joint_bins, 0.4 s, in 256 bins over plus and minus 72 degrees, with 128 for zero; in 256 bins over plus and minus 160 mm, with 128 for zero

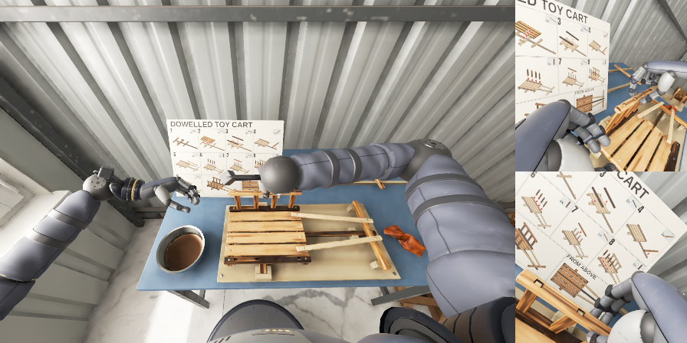R joints 82 32 -87 130 47 -100 98, 445 -70 154, 1 -1 -100, 100 -9 1, 12, tips 15 34 124, 23 60 125, 6 60 125, -10 42 56, -22 42 51. L joints 25 54 -28 103 120 -66 3, 426 153 153, -54 -70 -46, -80 61 0, 20, tips 15 -29 124, 21 -64 126, 4 -64 125, -12 -65 122, -28 -67 110. Torso joints 671. Base. Camera 130 -9 583, 68 -8 -73, -11 -99 0

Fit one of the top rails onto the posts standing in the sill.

128 128 128 128 128 128 128 54 128 123 128 128 133 128 128 133 128 128 128 128 128 128 128 128 128 128 128 128 128 128 53 128 128 128 128 128 128 128 128 128 128 128 128 128 128 128 128 128 128 128
